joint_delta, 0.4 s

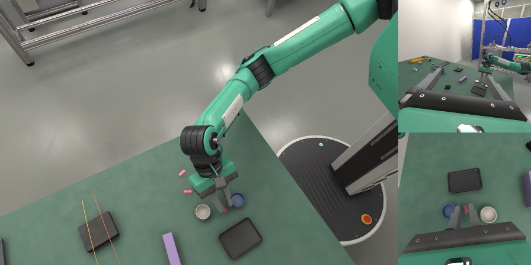R joints 52 7 -45 76 -109 91 -55, 631 67 882, -15 56 -82, 97 25 0, 19. L joints 24 27 36 114 93 -90 138, 538 409 1144, 65 -76 -7, -75 -63 -18, 110. Torso joints 613. Camera 748 229 1609, -15 -47 -87, -95 31 -1

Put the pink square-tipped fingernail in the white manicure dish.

R495500499493501492492500
